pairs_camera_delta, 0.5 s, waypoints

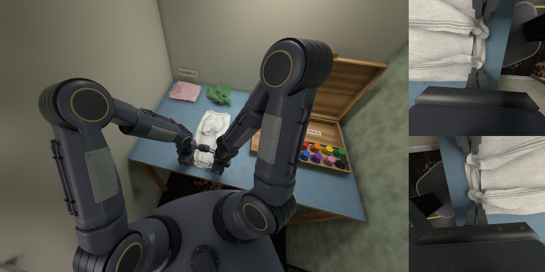R 53 151 726, -12 51 85, 26 -81 52, 3. L -61 124 741, 12 56 82, -26 81 -52, 4. Base. Head -15 57. Camera 706, 0 -54 -84

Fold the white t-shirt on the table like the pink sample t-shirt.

R: position x=+1 y=-13 z=-9 rotation rx=-0.1 ry=-0.1 rz=+0.0 grip=-3 | L: position x=+1 y=-11 z=-9 grip=-3 | base forward=+0 left=+0 turn_left=+0.0 | head pan=+0.2 tilt=+0.0
